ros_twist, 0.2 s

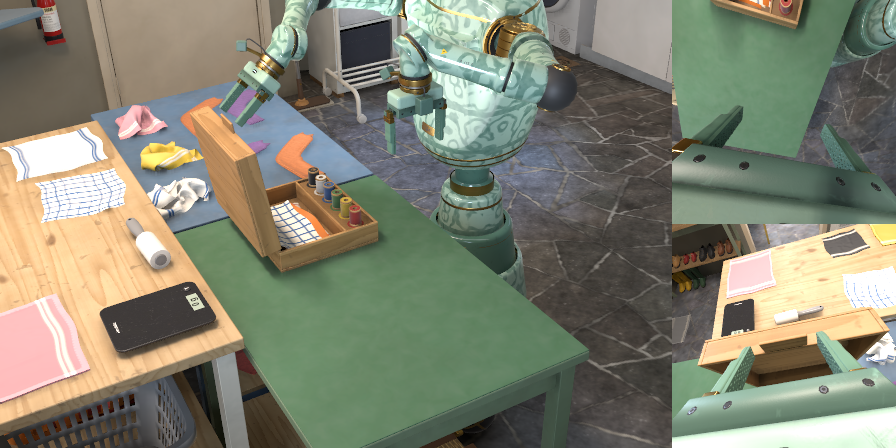R 691 10 1170, 75 0 -66, 1 -100 1, 87. L 405 349 1160, 0 0 -100, -100 0 0, 109. Base. Camera 1271 1749 1966, -37 -77 -52, -89 46 -5

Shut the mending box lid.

right_twist: {linear: {x: 0.043, y: 0.004, z: -0.043}, angular: {x: 0.00, y: 0.00, z: 0.00}}
right_gripper: {position: 0.087}
left_twist: {linear: {x: 0.000, y: 0.000, z: 0.000}, angular: {x: 0.00, y: 0.00, z: 0.00}}
left_gripper: {position: 0.109}
cmd_vel: {linear: {x: 0.000, y: 0.000}, angular: {z: 0.00}}
